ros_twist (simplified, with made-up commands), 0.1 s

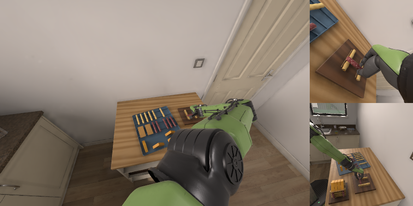R 176 -720 68, -14 -24 -96, 74 -67 5, 3, tips 15 34 124, 16 60 125, 7 44 67, -10 41 59. Base. Head -52 46. Camera 100 -64 799, 43 -55 -72, -79 -61 0

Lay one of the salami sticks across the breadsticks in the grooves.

twist: {linear: {x: -0.006, y: -0.012, z: -0.052}, angular: {x: -0.06, y: -0.04, z: 0.01}}
gripper: {position: 0.000}
thumb: {thumb_x: 0.000, thumb_y: 0.000, thumb_z: 0.000}
index: {index_x: 0.000, index_y: 0.000, index_z: 0.000}
middle: {middle_x: 0.000, middle_y: 0.000, middle_z: 0.000}
ring: {ring_x: 0.000, ring_y: 0.000, ring_z: 0.000}
cmd_vel: {linear: {x: 0.000, y: 0.000}, angular: {z: 0.00}}
head: {pan: 0.00, tilt: 0.00}
